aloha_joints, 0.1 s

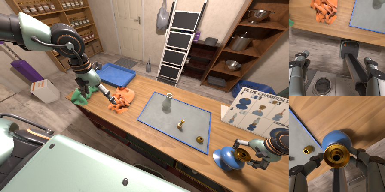R joints -8 67 119 66 -93 156, 379 -418 172, 0 0 -100, -64 -77 0, 57, tips 0 -39 145, 12 36 146, -12 35 146. L joints 8 135 138 -51 64 -55, 322 312 405, 0 0 -100, 0 -100 0, 126, tips 0 75 145, 12 -74 147, -12 -74 147. Torso joints 800. Base. Camera 125 25 738, 62 22 -76, 33 -94 0
[0.138, 2.360, 2.409, -0.883, 1.125, -0.952, 1.00, 0.000, 0.075, 0.145, 0.012, -0.074, 0.147, -0.012, -0.074, 0.147, -0.144, 1.169, 2.069, 1.148, -1.628, 2.726, 0.46, 0.000, -0.039, 0.145, 0.012, 0.036, 0.146, -0.012, 0.035, 0.146, 0.800, 0.000, 0.000, 0.000]

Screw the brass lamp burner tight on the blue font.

[0.136, 2.361, 2.409, -0.883, 1.124, -0.952, 1.00, 0.000, 0.075, 0.145, 0.012, -0.074, 0.147, -0.012, -0.074, 0.147, -0.141, 1.167, 2.065, 1.149, -1.630, 2.251, 0.52, 0.000, -0.043, 0.145, 0.012, 0.040, 0.146, -0.012, 0.041, 0.146, 0.800, 0.000, 0.000, 0.000]
